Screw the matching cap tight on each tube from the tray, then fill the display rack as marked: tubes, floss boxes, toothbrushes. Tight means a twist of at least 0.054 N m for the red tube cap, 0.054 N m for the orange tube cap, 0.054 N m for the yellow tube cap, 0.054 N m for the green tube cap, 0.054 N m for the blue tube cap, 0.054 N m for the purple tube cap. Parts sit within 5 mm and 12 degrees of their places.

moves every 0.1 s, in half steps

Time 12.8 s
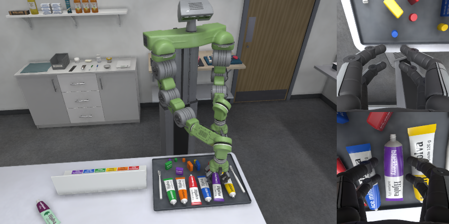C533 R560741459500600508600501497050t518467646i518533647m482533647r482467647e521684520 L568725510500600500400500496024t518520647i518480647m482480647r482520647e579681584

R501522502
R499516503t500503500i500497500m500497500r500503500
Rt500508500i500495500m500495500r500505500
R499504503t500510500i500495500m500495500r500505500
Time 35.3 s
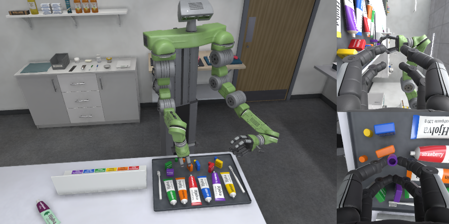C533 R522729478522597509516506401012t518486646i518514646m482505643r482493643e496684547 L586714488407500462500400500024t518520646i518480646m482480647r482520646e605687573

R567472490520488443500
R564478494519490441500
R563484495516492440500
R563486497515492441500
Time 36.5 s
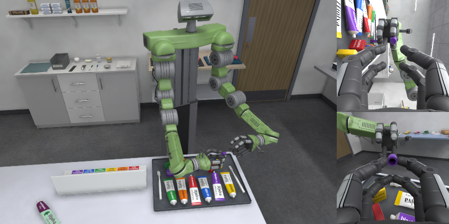C533 R571718477592506539539500408012t518486646i518514646m482505643r482493643e500688524 L586714488408500462500400500024t518520646i518480646m482480647r482520646e605687573

R552502523
R519500511
R502500504
hold
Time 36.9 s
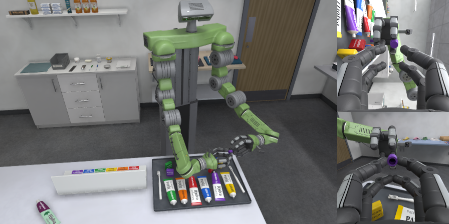C533 R578718479592501538538500408012t518486646i518514646m482505643r482493643e502690525 L586714488408500462500400500024t518520646i518480646m482480647r482520646e605687573

hold
hold
L487496496
L473494491
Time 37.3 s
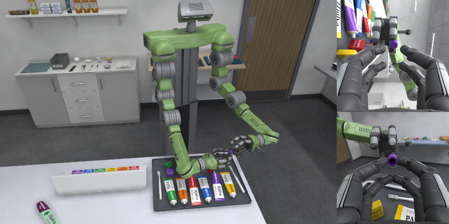C533 R578718479592501538538500408012t518486646i518514646m482505643r482493643e502690525 L585714487408500462500400500024t518520646i518480646m482480647r482520646e604687573

L470496490
L477498494
L485498497
L489498497
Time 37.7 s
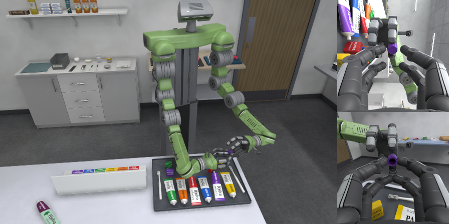C533 R577718479592501538538500408012t518486646i518514646m482505643r482493643e502690526 L580713485407500462500400500024t518520646i518480646m482480647r482520646e602688573

hold
hold
Lt500498500i500502500m500503500r500498500
Lt500495500i500504500m500505500r500495500
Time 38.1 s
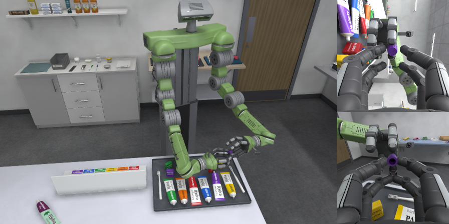C533 R578718479592501538538500408012t518486646i518514646m482505643r482493643e502690525 L579713485407500462500400500023t518519646i518480646m482481647r482519646e602688573

Li500504500m500505500
Lt500495500i500504500m500505500r500495500
Lt500496500i500505500m500504500r500496500
Lt500497499i500504499m500505498r500496499
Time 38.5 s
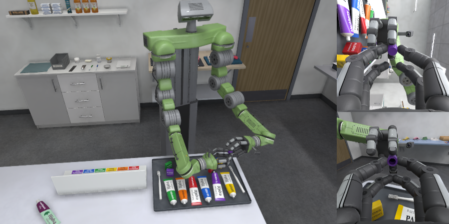C533 R577718479592501538538500408012t518486646i518514646m482505643r482493643e502690526 L579713485408500462500400500015t518515647i518483647m482486647r482514646e602688573

Lt500491496i500514494m500513494r500487494
Lt500485493i500523489m500521490r500480490
Lt500484492i500524488m500519490r500481490
Lt500482492i500525488m500517492r500483492
Li500525488m500516492
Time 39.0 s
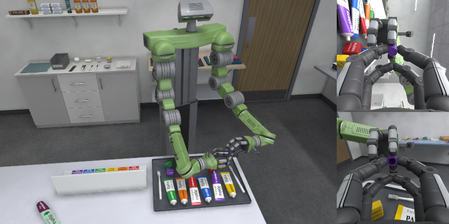C533 R578718479592501538538500408012t518485646i518513646m482505643r482493643e502690526 L579713485407500462500400500012t518513646i518485646m482495643r482506643e602688573

hold
Lt500483492
Lt500484492i500524489m500515492r500485492
Lt500485493i500522490m500513493r500487493
Lt500486494i500521491m500513494r500488494
L500500504m500512494
hold
Lt500487494i500520491r500489494
Li500519492m500511495r500490495
Lm500510495
Rt500507497i500491496m500495498r500505498
R498498501t500501500i500499500m500499500r500501500
Rt500499500i500501500m500501500r500499500
R496498502t500499500i500502500m500502500r500498500
Rt500498500i500502500m500502500r500498500
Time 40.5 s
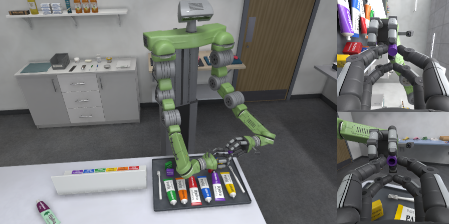C533 R577718479592501538538500408016t518483647i518515647m482507644r482492644e502690526 L579713485407500462500400500012t519513646i518485646m482495643r482506643e602688573

Rt500498500i500503500m500503500r500497500
R487498496t500498500
R461498486t500499499m500505500r500496500
R449500479487498502500i500502500m500507502r500494502
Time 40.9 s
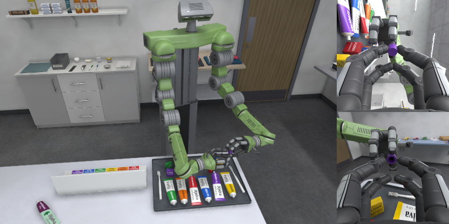C533 R574718478592501538538500408021t518481647i518518647m482510643r482489644e501689524 L580713485407500462500400500012t519513646i518485646m482495643r482506643e602688573

R454504476466496508500m500508503r500494502
R468508476451492518500t500496500i500505499m500511502r500490502
R480510479444488527500t500490500i500510499m500514501r500486501
R489510483443484534500t500489501i500512500m500514501r500486501
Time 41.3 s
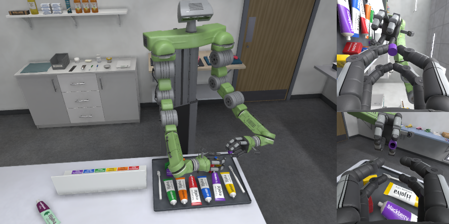C533 R566721472589524539545476414029t518477646i518522646m482521646r482479646e499687522 L579713485408500462500400500012t519513646i518485646m482495643r482506643e602688573

R494510485444480535500t500492500
R494508485445478537500
R497510486448476538500t500499500
R497510486452472538500
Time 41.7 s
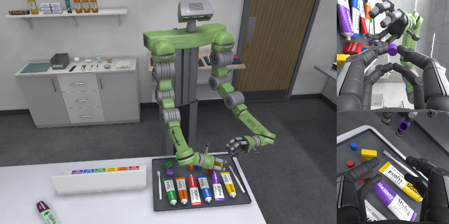C533 R564725468571562535566460436046t518469646i518531647m482530647r482470647e503685522 L580713485407500462500400500012t519513646i518485646m482495643r482506643e602688573

R497512486456468541500
R497512486458466542500
R498512487461466542500
R498514487463464542500
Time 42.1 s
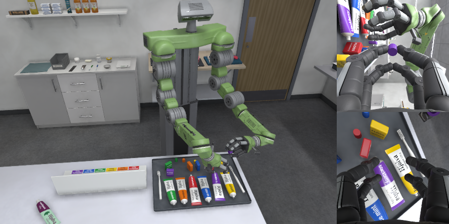C533 R563729465540588525589469467046t518469647i518531647m482531647r482469647e510683521 L579713485408500462500400500012t519513646i518485646m482495643r482506643e602688573

R497516486466462544500
R496518484473464543500
R495516482477466539500
R495512489485476528500
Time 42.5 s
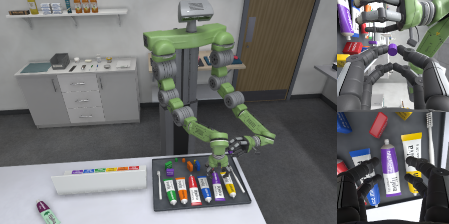C533 R561733460506599512600494497046t518469647i518531647m482531647r482469647e519682519 L580713485408500462500400500012t519513646i518485646m482495643r482506643e602688573

R495504496491488514500
R498500501
hold
hold
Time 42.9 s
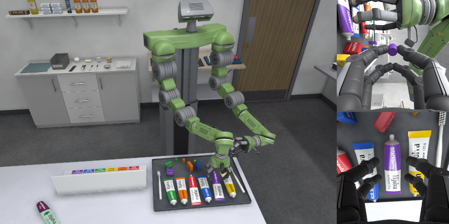C533 R561734459499600508600500503046t518469647i518531647m482531647r482469647e521682520 L580713485408500462500400500012t519513646i518485646m482495643r482506643e602688573

R497522504499502498500
R496544505
R495546503
R498534501
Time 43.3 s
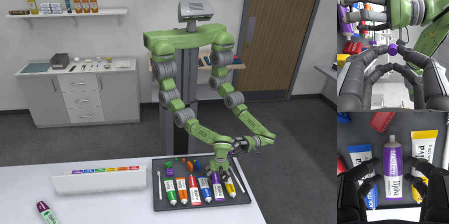C533 R560741460500600508600500502046t518469647i518531647m482531647r482469647e520685520 L580713485408500462500400500012t519513646i518485646m482495643r482506643e602688573

R499524503 Li500518492
R499516503t500503500i500497500m500497500r500503500
Rt500505500i500495500m500495500r500505500
R499502503t500505500i500495500m500495500r500505500
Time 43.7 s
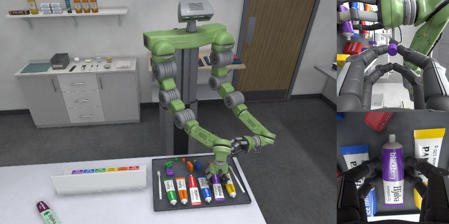C533 R560745460500600508600500502041t518471647i518529647m482529647r482471647e520687521 L580713485408500462500400500012t519513646i518485646m482495643r482506643e602688573

Rt500505500i500495500m500495500r500505500
Rt500501500i500498500m500498500r500502500
Rt500504499i500493498m500492498r500508498
Rt500509497i500487496m500485495r500515495
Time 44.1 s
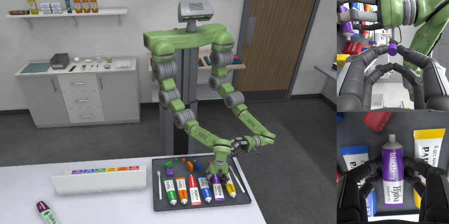C533 R560745460500600508600500502033t518475647i518525646m482527647r482473647e520687521 L580713485407500462500400500012t519513646i518485646m482495643r482506643e602688573

R498496501t500512496i500482494m500480493r500520493 L495496498
R498478501i500484495m500481494r500519494 L473484487503500496500
R495456498498502496500 L448470473506500490500
R473442487491506482500 L429458462516502474500
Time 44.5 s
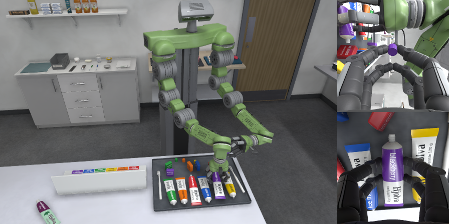C533 R560739459503600507600497501031t518476646i518524646m482526646r482474646e520686521 L572710481407506463495400496012t519513646i518485646m482495643r482506643e599687573

R450442472485514467500 L422452457525502456500
R433458462487536457500 L424450458526500446500
R427476459491556453500 L429456462525498444500
R430484464499568449500 L433460462527498443500e465448453
